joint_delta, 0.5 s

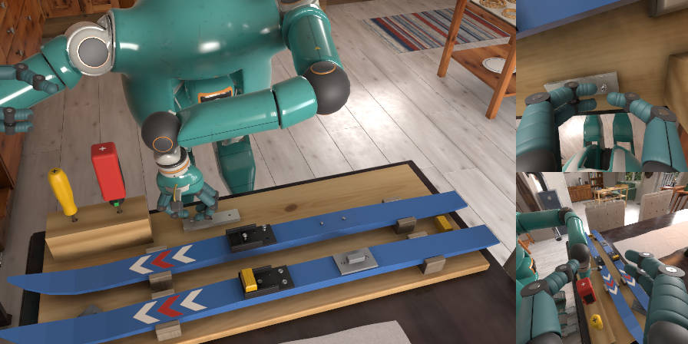R joints 42 73 38 106 129 -85 65, 430 -299 377, 32 89 -33, 94 -35 -3, 66, tips 0 -42 146, 12 41 147, -12 41 147. L joints 118 20 -82 90 -85 90 -10, 392 -91 40, -6 14 -99, -27 -96 -12, 12, tips 0 15 130, 12 -14 131, -12 -14 131. Torso joints 381. Base. Camera 1081 -134 740, -73 20 -65, 26 96 -1

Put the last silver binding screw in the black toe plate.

R500500500500500500500501t500500500i500500500m500500500 L490498493500489491499499t500500500i500501500m500501500 B500500500
